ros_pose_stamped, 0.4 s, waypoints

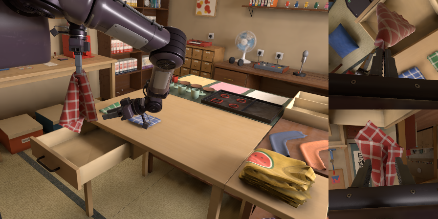R 404 6 904, -45 81 -37, -88 -48 0, 43. L 361 124 1076, -15 -15 -98, 69 69 -21, 3. Base. Camera -197 -714 1332, 75 54 -39, 60 -80 6
right_pose: {position: {x: 0.4042, y: 0.0061, z: 0.9044}, orientation: {x: -0.712, y: 0.420, z: 0.485, w: 0.285}}
right_gripper: {position: 0.0425}
left_pose: {position: {x: 0.3609, y: 0.1243, z: 1.0764}, orientation: {x: -0.382, y: -0.918, z: 0.096, w: 0.041}}
left_gripper: {position: 0.0026}
base: {forward: 0.0000, left: 0.0000, turn_left: 0.000}

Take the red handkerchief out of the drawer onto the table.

right_pose: {position: {x: 0.3829, y: 0.0569, z: 0.8867}, orientation: {x: -0.710, y: 0.420, z: 0.485, w: 0.290}}
left_pose: {position: {x: 0.3609, y: 0.1245, z: 1.0764}, orientation: {x: -0.383, y: -0.918, z: 0.096, w: 0.041}}
left_gripper: {position: 0.0000}
